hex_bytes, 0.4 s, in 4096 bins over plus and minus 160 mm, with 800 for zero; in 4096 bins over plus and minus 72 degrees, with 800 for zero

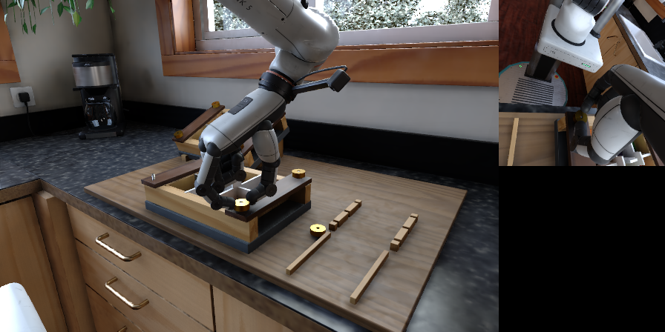R -22 246 500, 1 100 -1, -93 0 -36, 8, tips 23 46 154, 25 86 156, 9 64 89, -14 60 80, -31 60 72. Base. Camera 334, -1 33 94, 100 3 0

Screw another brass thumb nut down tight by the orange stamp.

8057F87F37FC800921ECD7CB6F58657DA8F28658007EC8138037F480C7F97F0815800800800
